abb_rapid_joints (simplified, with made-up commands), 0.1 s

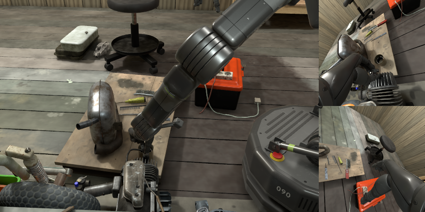R joints 115 19 -95 105 -132 84 -90, 604 5 602, 0 0 -100, 100 0 0, 96, tips 15 -12 123, 21 106 124, 4 106 125, -13 107 122, -28 104 102. L joints 33 66 -60 64 -3 21 58, 407 496 242, 1 0 -100, -89 46 -1, 1, tips 16 -38 125, 23 -53 124, 5 -55 125, -10 -41 56, -22 -41 51. Torso joints 19. Camera -199 960 965, 62 -53 -58, -65 -76 0
T_ROB_R: MoveAbsJ [115.3,18.8,-94.5,105.3,-131.8,84.5,-89.9], v10, fine, tool0;
T_ROB_R: g_MoveTo 96.0;
T_ROB_R: Set_thumb [14.9,-12.0,123.1];
T_ROB_R: Set_index [21.1,105.6,124.2];
T_ROB_R: Set_middle [3.9,106.3,125.3];
T_ROB_R: Set_ring [-12.6,106.7,121.6];
T_ROB_R: Set_little [-28.2,104.4,102.2];
T_ROB_L: MoveAbsJ [33.2,65.8,-60.1,64.1,-3.0,21.0,58.2], v10, fine, tool0;
T_ROB_L: g_MoveTo 1.1;
T_ROB_L: Set_thumb [16.4,-37.8,124.6];
T_ROB_L: Set_index [23.3,-53.2,124.4];
T_ROB_L: Set_middle [5.5,-54.5,125.2];
T_ROB_L: Set_ring [-9.7,-41.5,56.3];
T_ROB_L: Set_little [-21.7,-41.3,51.5];
Set_torso [18.7];

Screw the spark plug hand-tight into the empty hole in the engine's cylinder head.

T_ROB_L: MoveAbsJ [47.6,61.3,-71.8,48.5,-21.3,45.0,53.4], v800, fine, tool0;
T_ROB_L: g_MoveTo 0.0;
T_ROB_L: Set_thumb [13.4,-49.7,120.6];
T_ROB_L: Set_index [22.5,-50.5,123.8];
T_ROB_L: Set_middle [5.5,-48.5,122.4];
T_ROB_L: Set_ring [-10.7,-43.4,55.5];
T_ROB_L: Set_little [-21.4,-41.3,51.5];
